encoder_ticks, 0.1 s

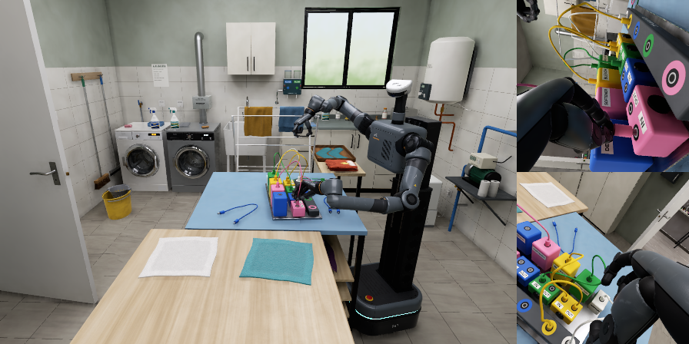R joints 109 99 -87 132 92 -64 61, 519 -204 329, -4 15 -99, 100 2 -3, 32, tips 17 13 109, 27 79 110, 6 44 75, -13 41 67. L joints 26 34 -10 76 -85 58 69, 664 151 109, 68 -28 -68, 9 95 -29, 0, tips 17 -44 123, 24 -56 126, 6 -45 124, -13 -48 121. Torso joints 703. Base. Camera 1151 1432 736, -21 -92 -34, -98 22 0
3286,3176,1062,3550,3100,1320,2743,32,17,13,109,27,79,110,6,44,75,-13,41,67,2345,2435,1936,2917,1082,2704,2835,0,17,-44,123,24,-56,126,6,-45,124,-13,-48,121,703,0,0,2048

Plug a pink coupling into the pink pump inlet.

3285,3171,1062,3546,3099,1319,2744,32,17,13,109,27,79,110,6,44,75,-13,41,67,2341,2428,1933,2897,1084,2703,2814,0,20,-68,112,23,-38,118,6,-40,121,-13,-48,121,703,0,0,2048
